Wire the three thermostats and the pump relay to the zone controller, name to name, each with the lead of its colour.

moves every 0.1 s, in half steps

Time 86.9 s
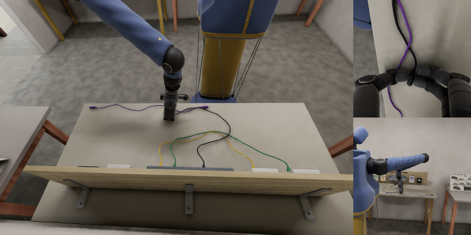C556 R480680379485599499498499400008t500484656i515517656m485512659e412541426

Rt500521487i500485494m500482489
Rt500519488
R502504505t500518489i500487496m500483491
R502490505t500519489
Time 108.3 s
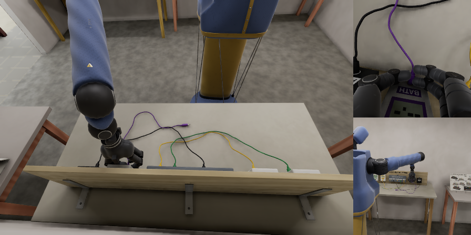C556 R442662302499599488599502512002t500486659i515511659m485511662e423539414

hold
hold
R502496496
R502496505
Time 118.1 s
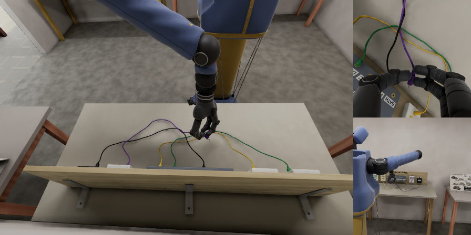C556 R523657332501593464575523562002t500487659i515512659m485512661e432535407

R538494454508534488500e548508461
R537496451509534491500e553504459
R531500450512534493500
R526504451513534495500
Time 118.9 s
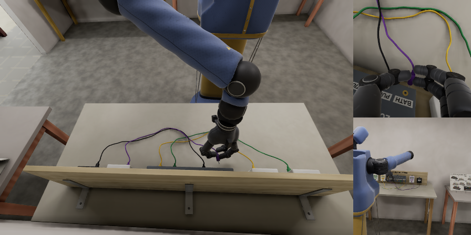C556 R533661310494598483598509520003t500487659i515512659m485512661e459539389

R504510464505514504500t500517489i500488494m500483491
R501504480
hold
Ri500488493
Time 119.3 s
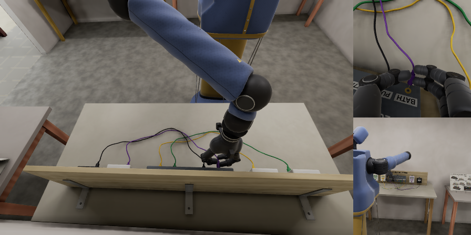C556 R534662305491599486598511514003t500487659i515512660m485512661e465541386

hold
hold
hold
R503496495502502501500
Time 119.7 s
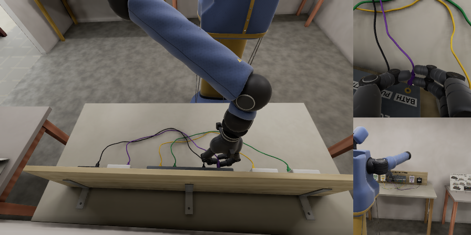C556 R534662305491599486598511514003t500487659i515512660m485512661e465541386

R502494487
R503496488503502499500e520498492
R503498490e514502494
R502496492
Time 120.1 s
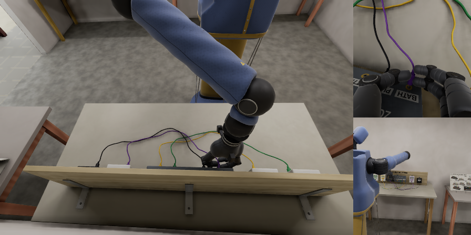C556 R534662302491599488599510513003t500487659i515512660m485512661e468541384

R501496494
hold
R503498499t500518488i500487493m500482490
Rt500520485i500485491m500480488
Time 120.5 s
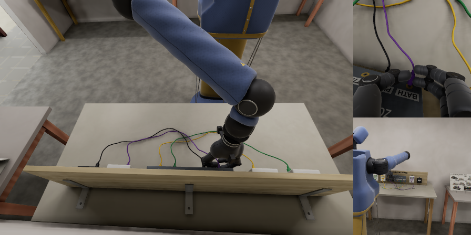C556 R534662301491599488599510513003t500487659i515512660m485512661e468541384

Rt500522484i500484490m500479487
Rt500523483i500483489m500478486
R503496495
R501496489
R502498487
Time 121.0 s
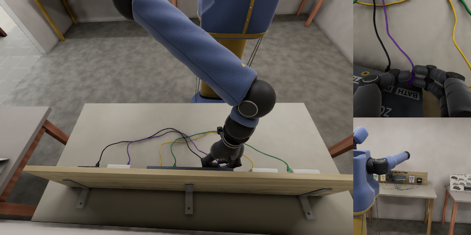C556 R534662300491599488599510512002t500487659i515512659m485512661e469541384

R503498486
R502498483
R501498485
R501496485
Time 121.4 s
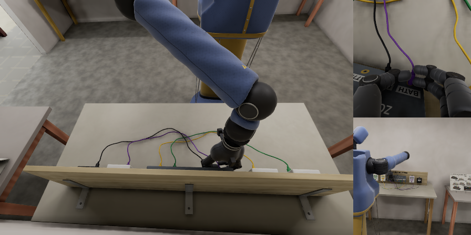C556 R533662299491599488599510513002t500487659i515512659m485512661e470542383

hold
hold
R502498496
R501498503
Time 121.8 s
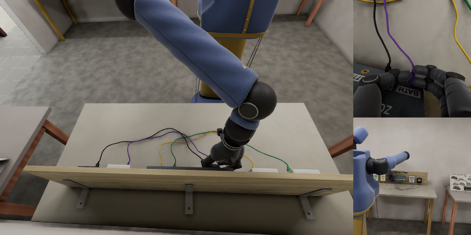C556 R534662299491599487599510513002t500487659i515512659m485512661e470542383

R502498505
hold
hold
R502498501t500521485i500486491m500480488
Rt500510492i500494496m500491493
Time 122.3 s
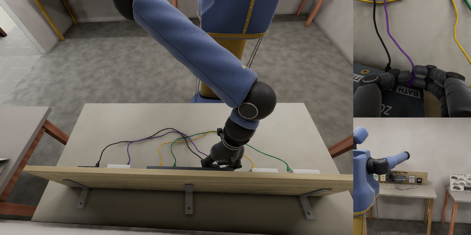C556 R534662299491599488599510513002t500487659i515512659m485512661e469541384

Rt500497498i500504500m500503498
Rt500492500i500508501m500508499
Rt500492500i500507501m500509499
Rt500493500i500506501m500507500
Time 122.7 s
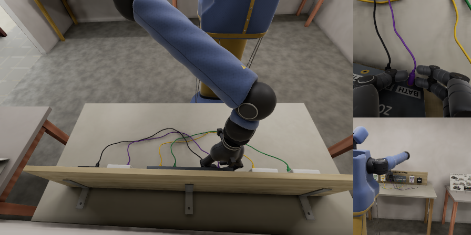C556 R533662299491599488599510513017t500479659i515519660m485519660e469541384

R503494504t500497500m500503500
R504480520t500498500m500502500e500468504
R505464540497500501500e487444514
R504442560492500498500e456448527
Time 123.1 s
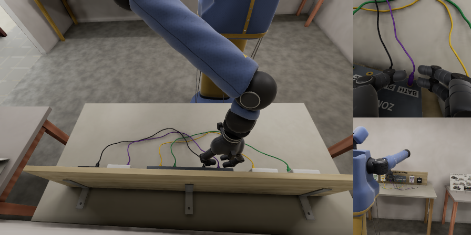C556 R534657305491599486599511512022t500477658i515521660m485521660e468535385

R503430575487498494500e426458542
R503426581486498493500
R504426580484498492500
R504428578484498492500
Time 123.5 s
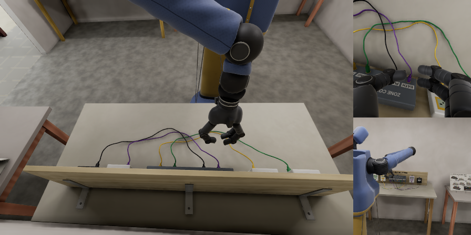C556 R534642321497596474599507513022t500477658i515521660m485522660e451525396

R506426579486500493500e435466551
R506424579486500493500e441464552
R507426577486498493500e443468552
R504440564487498494500e454478544
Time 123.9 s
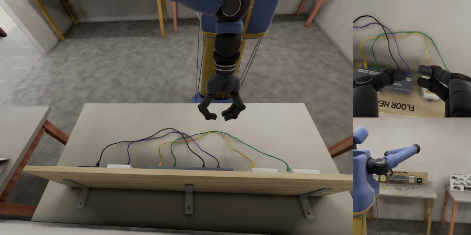C556 R534626337502593462599503513022t500477658i515521660m485522660e438517407

R504456546491500496500e466486533
R504476524496500498500
hold
hold
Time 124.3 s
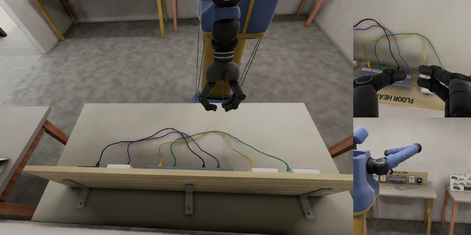C556 R535622342503591459599502513022t500477658i515521660m485522660e434514411

R504498502
hold
hold
hold
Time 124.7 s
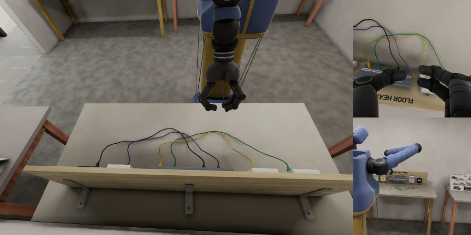C556 R535622342503591460599502513022t500477658i515521660m485522660e434514411

R504498502
hold
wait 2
R503496504
hold
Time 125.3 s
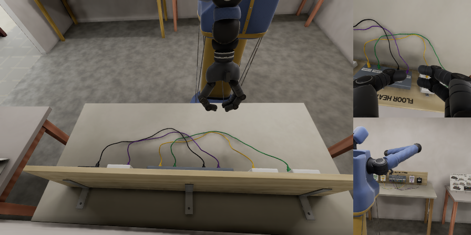C556 R535622342503591460599502513022t500477658i515521660m485522660e434514411

hold
hold
hold
hold
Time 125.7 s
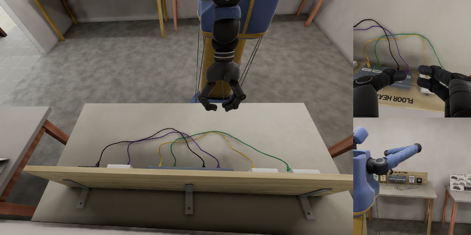C556 R535622342503591460599502513022t500477658i515521660m485522660e434514411

hold
hold
hold
hold
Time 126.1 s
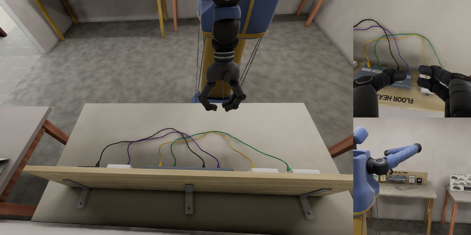C556 R535622342503591460599502513022t500477658i515521660m485522660e434514411

done
